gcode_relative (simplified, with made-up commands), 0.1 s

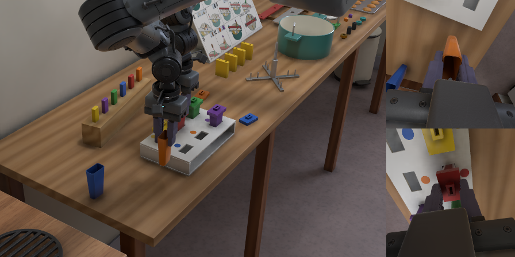R 335 63 109, 0 0 -100, 100 -6 0, 30. L 274 241 130, 1 0 -100, -99 -11 -1, 25. Base. Camera -379 1350 969, 39 -75 -53, -88 -48 4

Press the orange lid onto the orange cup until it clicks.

T1 G91 G1 X1.7 Y-6.9 Z6.5
T2 G91 G1 X-2.5 Y-24.3 Z2.0 A-0.1 B0.0 C-1.5 S22.9
